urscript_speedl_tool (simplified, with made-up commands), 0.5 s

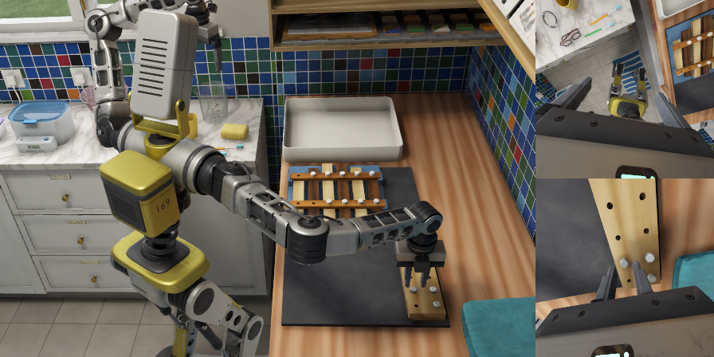R 306 1057 953, 0 100 0, 100 0 -6, 28. L -228 705 1515, 0 100 0, 79 0 -62, 110. Base. Camera 1132, -3 60 80, 100 6 0

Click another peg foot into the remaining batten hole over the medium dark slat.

right: speedl(in_tool([0.000, -0.001, 0.022, 0.00, 0.00, 0.00]), a=5)
right: rq_move(190)
left: speedl(in_tool([0.000, 0.000, 0.000, 0.00, 0.00, 0.00]), a=5)
left: rq_move(0)
set_base([0.000, 0.000, 0.000])
